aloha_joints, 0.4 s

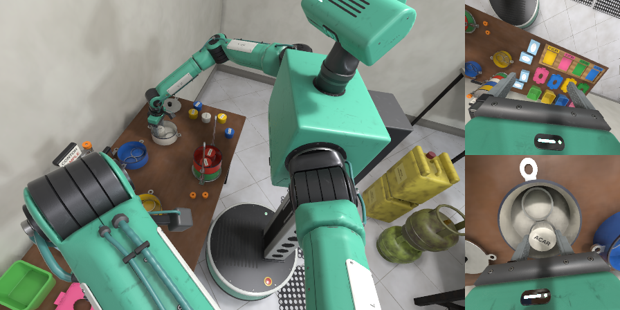R joints 67 44 -104 72 -98 57 -137, 621 -360 801, 0 0 -100, 18 98 0, 52. L joints 152 74 -129 119 113 -101 42, 427 403 1314, 1 1 -100, 0 100 1, 110. Torso joints 775. Base. Camera 303 505 1747, -7 -62 -78, -99 -6 13
[2.659, 1.283, -2.255, 2.079, 1.973, -1.770, 0.734, 1.00, 1.174, 0.765, -1.812, 1.262, -1.716, 0.991, -2.387, 0.48, 0.775, 0.000, 0.000, 0.000]

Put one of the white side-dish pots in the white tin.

[2.660, 1.284, -2.255, 2.080, 1.973, -1.771, 0.735, 1.00, 1.212, 0.799, -1.807, 1.327, -1.719, 1.031, -2.364, 0.58, 0.775, 0.000, 0.000, 0.000]
